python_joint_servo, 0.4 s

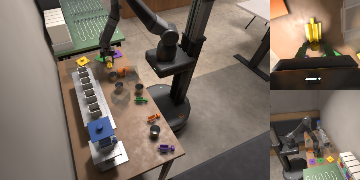R joints 21 54 99 1 27 -100, 446 -221 19, 1 0 -100, 98 -21 1, 54. Torso joints 475. Base. Camera 652 853 912, -24 -61 -76, -92 39 -1
arm.servo_j([0.375, 0.948, 1.723, 0.011, 0.464, -1.743])
arm.gripper.move(0.054)
torso.move(0.475)
base.move(0.000, 0.000, 0.000)

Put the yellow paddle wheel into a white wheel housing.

arm.servo_j([0.377, 0.947, 1.723, 0.012, 0.466, -1.746])
arm.gripper.move(0.017)
